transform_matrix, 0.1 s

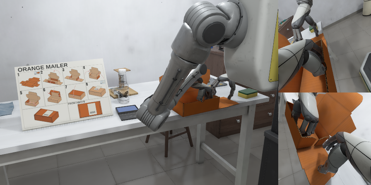R 499 -170 797, 12 12 -98, 73 67 17, 63, tips 12 11 134, 25 90 136, 7 91 135, -11 91 131. L 443 -29 773, -11 -1 -99, -24 97 2, 24, tips 15 -30 134, 24 -71 135, 6 -71 136, -11 -71 131. Base. Camera -555 670 1263, 89 -31 -32, -34 -94 -3
right matrix: -0.676 0.726 0.123 0.499 0.736 0.665 0.121 -0.170 0.006 0.173 -0.985 0.797; gripper: 0.063; thumb: 0.012 0.011 0.134; index: 0.025 0.090 0.136; middle: 0.007 0.091 0.135; ring: -0.011 0.091 0.131
left matrix: -0.963 -0.242 -0.114 0.443 -0.243 0.970 -0.008 -0.029 0.112 0.020 -0.993 0.773; gripper: 0.024; thumb: 0.015 -0.030 0.134; index: 0.024 -0.071 0.135; middle: 0.006 -0.071 0.136; ring: -0.011 -0.071 0.131
base: 0.000 0.000 0.000

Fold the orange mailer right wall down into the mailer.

right matrix: -0.676 0.726 0.123 0.499 0.737 0.666 0.121 -0.170 0.006 0.173 -0.985 0.797
left matrix: -0.975 -0.191 -0.112 0.443 -0.192 0.981 -0.005 -0.022 0.111 0.017 -0.994 0.773; thumb: 0.015 -0.030 0.135; index: 0.025 -0.071 0.135; middle: 0.006 -0.070 0.135
